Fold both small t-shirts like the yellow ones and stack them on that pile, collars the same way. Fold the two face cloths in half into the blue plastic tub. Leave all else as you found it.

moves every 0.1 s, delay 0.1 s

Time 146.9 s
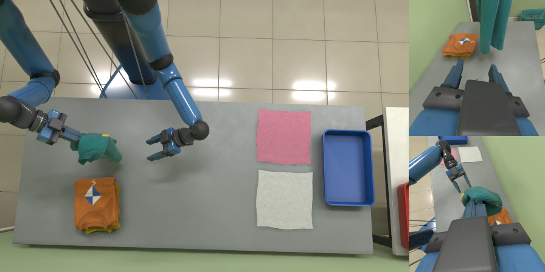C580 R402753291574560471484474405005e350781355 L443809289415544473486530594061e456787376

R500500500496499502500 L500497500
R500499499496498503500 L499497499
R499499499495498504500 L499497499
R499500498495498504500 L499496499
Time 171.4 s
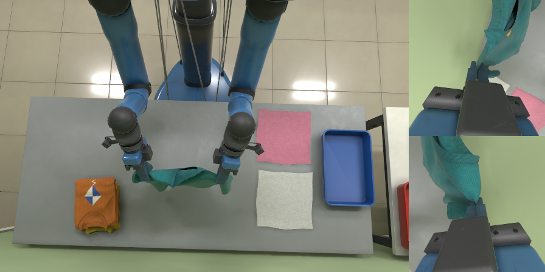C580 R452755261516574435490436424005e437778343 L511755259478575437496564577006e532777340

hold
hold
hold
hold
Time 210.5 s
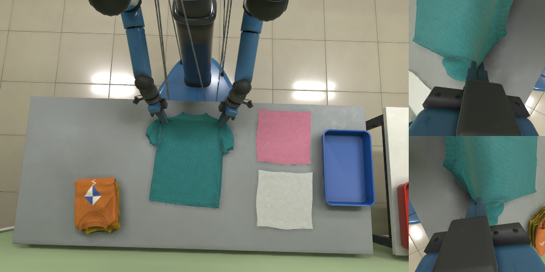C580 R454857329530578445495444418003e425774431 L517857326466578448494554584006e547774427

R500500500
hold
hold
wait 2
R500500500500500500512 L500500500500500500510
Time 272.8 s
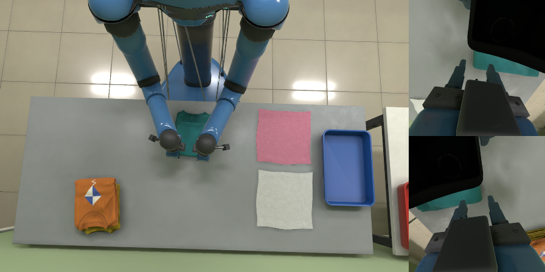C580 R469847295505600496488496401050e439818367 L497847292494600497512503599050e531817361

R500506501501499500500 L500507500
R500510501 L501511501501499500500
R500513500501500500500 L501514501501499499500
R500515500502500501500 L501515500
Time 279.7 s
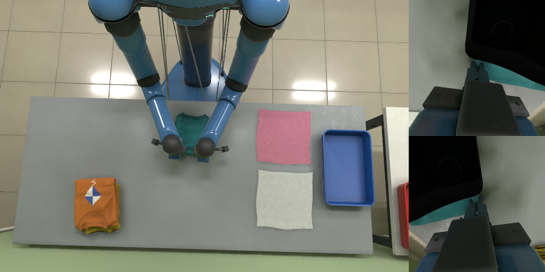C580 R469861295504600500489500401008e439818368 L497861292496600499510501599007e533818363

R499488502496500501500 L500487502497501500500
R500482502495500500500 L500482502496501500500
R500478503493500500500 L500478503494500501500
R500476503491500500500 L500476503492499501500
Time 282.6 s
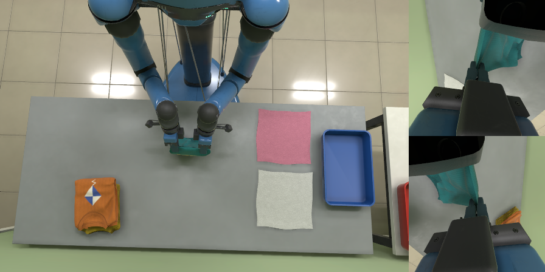C580 R469825293507587451493452413008e434820381 L497825292492588453504548588007e537819375

R500481501e499480501 L500481500e501480501
R500476501e501480499 L500477500e499480499
R500473500e502480496 L500474500e498480497
R500476500e501480498 L500476500e499480498
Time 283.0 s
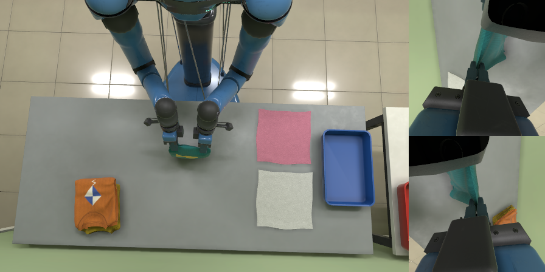C580 R469816293507587451493452413008e435812380 L497816291492588452504548588007e537812374

R500479500e500480500 L500479500e500480500
R500480500e500480500 L500480500e500480501
R500481500e499480501 L500481500e501480501
R500481500e499480501 L500481500e501480501
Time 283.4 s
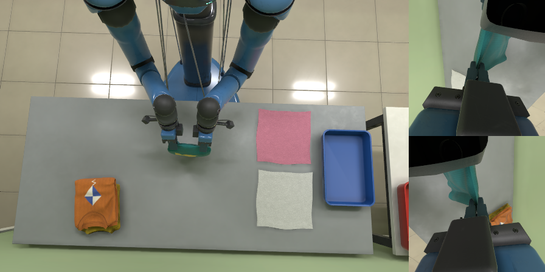C580 R469807293507587451493452413008e435803380 L497806291492588453504548588007e536803374

R500480500e500480501 L500480501e501480501
R500479500e500480500 L500479501e500480500
R500479500e500480500 L500480500e500480500
R500480500e500480501 L500480499e500480500
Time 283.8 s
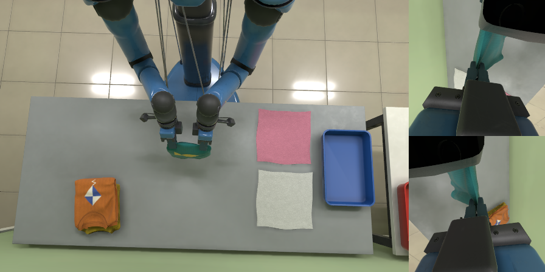C580 R469798293507587451493452413008e435794380 L497797292492588453504548588007e536794374

R500480500e499480501 L501480500e500480501
R500480501e499480501 L500480500e501480501
R500482501e499480502 L500482500e501480502
R500487500e498480504 L500486500e503481504
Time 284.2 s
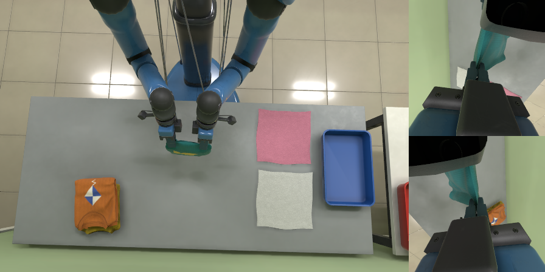C580 R469788293507587451493452413008e435783380 L497788291492588452504548588007e537783374

R500493500e498488503 L500492501e502488504
hold
R499499500
hold
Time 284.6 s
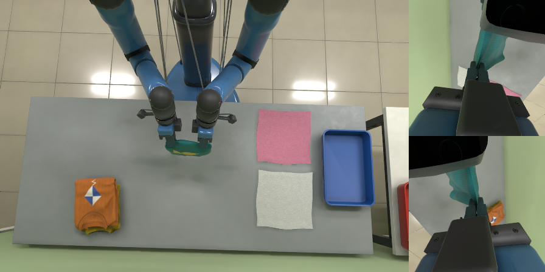C580 R469787294507587451493452413008e434780381 L497786292492588453504548588007e537779375

R500499500
hold
hold
hold
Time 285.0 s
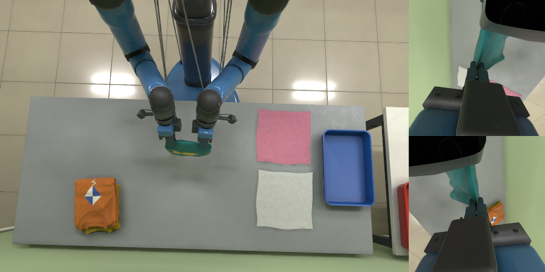C580 R469786293507587451493452413008e434780381 L497786291492588453504548588007e537780375

hold
hold
hold
hold
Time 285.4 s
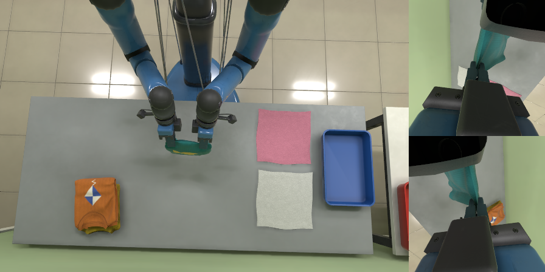C580 R469786293507587451493452413008e434780381 L497786292492588452504548588007e537780375

hold
hold
hold
hold
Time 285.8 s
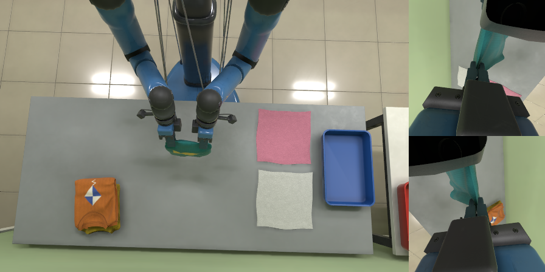C580 R469786293507587451493452413008e434780381 L497786292492588453504548588007e537780375

hold
hold
hold
B500495500
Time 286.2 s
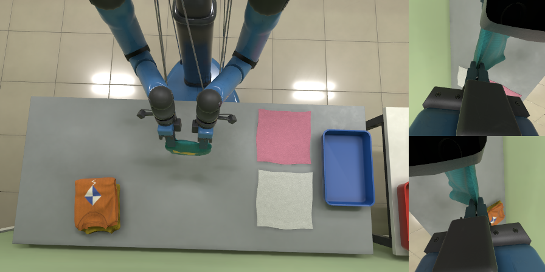C580 R469786293507587451493452413008e434780381 L497786292492588453504548588007e537780375

B500487500
B500479500
B500472499
B500464499
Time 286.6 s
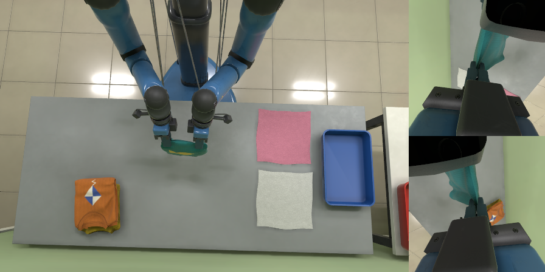C580 R463786294507587451493452413008e429780381 L492786292492588453504548588007e532780375

B500458499
B500454499
B500450499
B500447500
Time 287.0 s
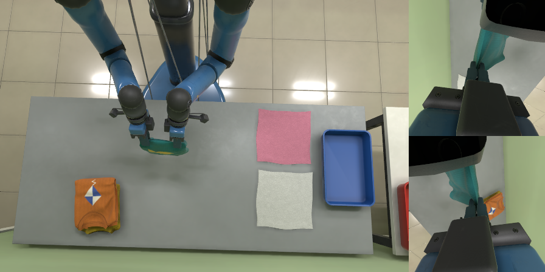C580 R443786294507587451492452413008e411780382 L471786292492588453504548588007e514780376

B500445500
B500444499
B500444498
B500445499
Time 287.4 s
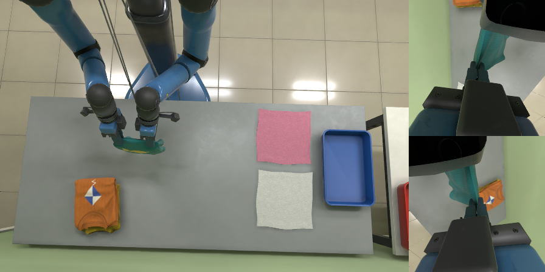C580 R418786295507587451492452413008e387780383 L446786293492588453505548588007e489780376

L501500500 B500447499
B500451499
B500457499
B500462500
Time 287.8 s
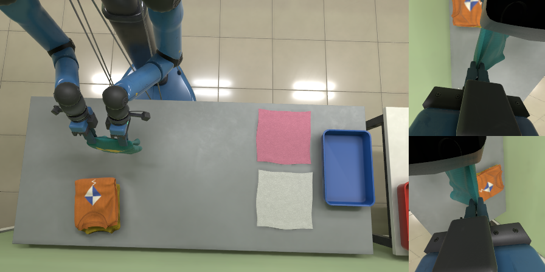C580 R394786296507587451492452413008e363780384 L422786294492588453505548588007e466780377

B501468500
B501475499
B500483499
B499490500
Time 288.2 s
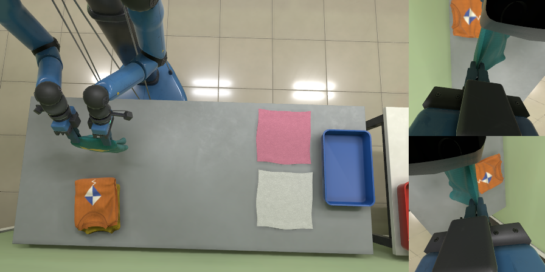C580 R381786296507587451492452413008e349780384 L409786294492588453505548588007e451780377

hold
hold
hold
hold
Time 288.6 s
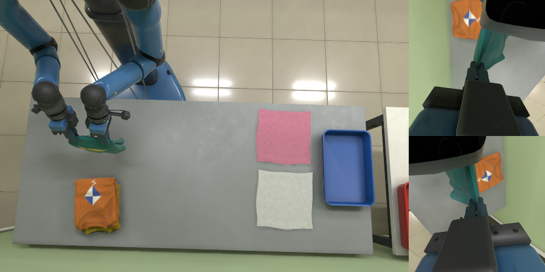C580 R380786297507587451492452413008e346780385 L408786295492588453505548588007e449780378

hold
hold
hold
hold
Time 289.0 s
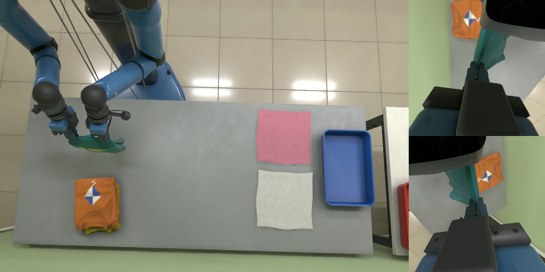C580 R380786297507587451492452413008e346780385 L408786294492588453505548588007e449780378

hold
hold
hold
hold
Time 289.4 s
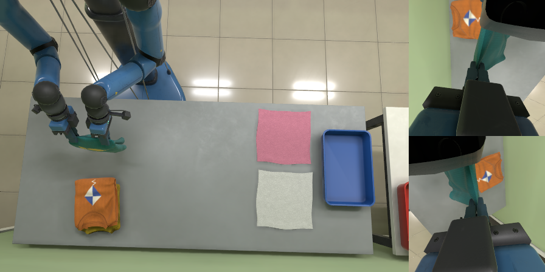C580 R380786297507587451492452413008e346780385 L408786295492588453505548588007e449780378

hold
R497499492499499499500 L497499493499499500500
R495498484 L495498486
R494497480498499499500 L495498482498499499500
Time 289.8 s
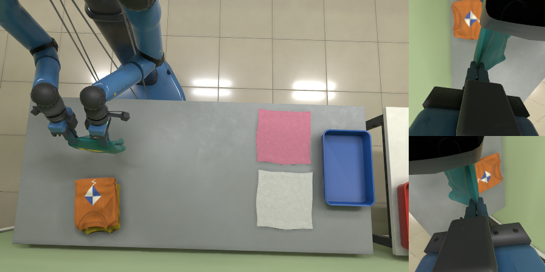C580 R379786295508587451492451413008e346780384 L407786293492587452504548587007e448779377

R494497478498498498500 L494498480498498499500
R493497477498498498500 L493498478498498500500
R493497476498498499500 L493498477498498500500
R494497475497499499500 L494498477497498500500
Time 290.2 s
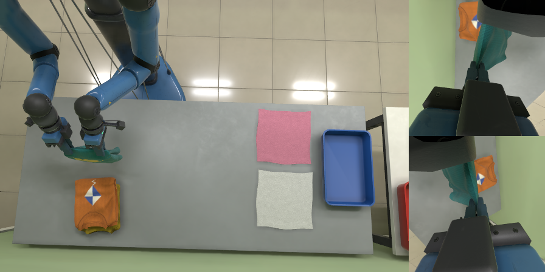C580 R376785284511585449493450414008e348779378 L405785283494586450502550586007e444778370

R494497474497499499500 L494498476497498500500
R494498472497498499500 L494498473497498500500
R493499469497498499500 L494499471497498500500
R493499467 L494499469497498500500
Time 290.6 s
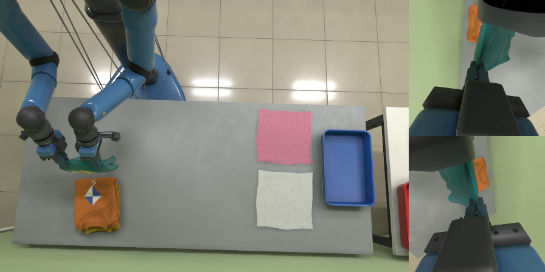C580 R373784272514583446495446416008e349778371 L402784272496584446500554584007e440777363

R493499465497499500500 L493499467497498500500
R493499463496498500500 L493499465497498500500
R493499461497498500500 L493499463497498500500
R493499459497498500500 L494499461497498500500
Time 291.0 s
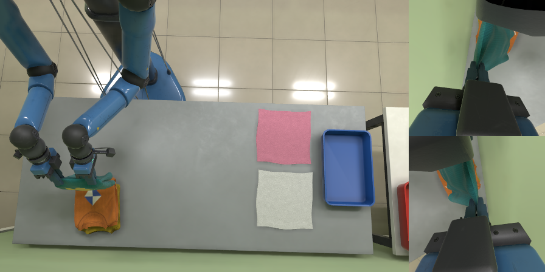C580 R370784256516581444497443418008e349775360 L399784256498582443497557582007e435773353

R494499458496499500500 L494499459496498500500
R495499458496499500500 L495499459496499500500
R496499458496499500500 L497499460496499500500
R498499458496499500500 L498500459496499500500
